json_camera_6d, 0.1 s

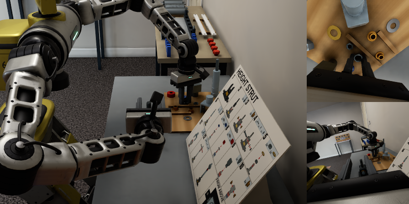R -13 1 1001, -2 -46 89, 100 -1 1, 37. L 121 -6 1413, 0 89 46, -86 24 -45, 23. Base. Camera 669, 0 -89 -46
{"right": {"position": [-0.013, 0.001, 1.001], "rotation": [-0.007, -0.886, -0.464, 1.000, -0.014, 0.010], "gripper": 0.037}, "left": {"position": [0.121, -0.006, 1.413], "rotation": [0.512, 0.401, -0.760, -0.859, 0.235, -0.454], "gripper": 0.023}, "base": [0.000, 0.000, 0.000]}

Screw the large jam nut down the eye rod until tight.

{"right": {"position": [-0.013, 0.001, 1.001], "rotation": [-0.007, -0.886, -0.464, 1.000, -0.014, 0.010], "gripper": 0.037}, "left": {"position": [0.121, -0.005, 1.413], "rotation": [0.511, 0.400, -0.761, -0.860, 0.235, -0.453], "gripper": 0.000}, "base": [0.000, 0.000, 0.000]}
